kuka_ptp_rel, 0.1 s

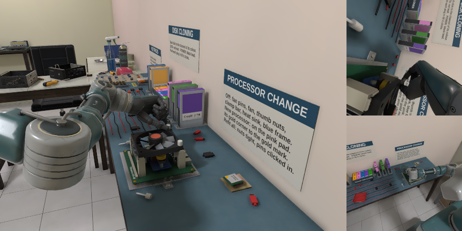R joints 71 39 -85 114 10 -77 15, 616 -95 94, 61 -58 -53, 69 73 0, 0, tips 14 37 123, 16 58 124, 7 44 68, -10 40 60, -21 40 55. Torso joints 606. Base. Camera 371 -773 429, 34 86 -38, 93 -37 -1

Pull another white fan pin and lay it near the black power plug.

PTP_REL {A1 0.18, A2 0.04, A3 0.16, A4 0.09, A5 0.27, A6 -0.10, A7 -0.18}
SET_middle({middle_x 0.0, middle_y 0.1, middle_z -1.4})
